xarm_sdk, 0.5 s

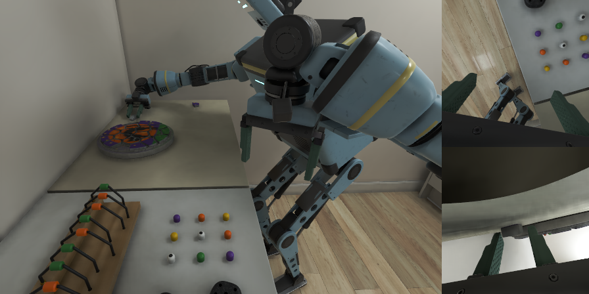R 593 -496 19, 38 82 -44, -90 43 2, 37. L 392 363 201, 0 0 -100, 61 -79 0, 110. Base. Camera 636 670 439, -35 -81 -48, -92 39 1
right.set_servo_cartesian([592.6, -496.0, 18.6, 177.9, 64.2, -117.5])
right.set_gripper_position(288)
left.set_servo_cartesian([391.9, 362.9, 201.1, -179.9, 0.2, 37.4])
left.set_gripper_position(850)
base.move(0.0, 0.0, 0.0)

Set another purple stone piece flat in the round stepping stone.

right.set_servo_cartesian([592.5, -496.4, 18.2, 177.9, 64.1, -117.5])
right.set_gripper_position(134)
left.set_servo_cartesian([391.6, 363.1, 201.2, -179.9, 0.2, 37.4])
base.move(0.0, 0.2, 0.0)
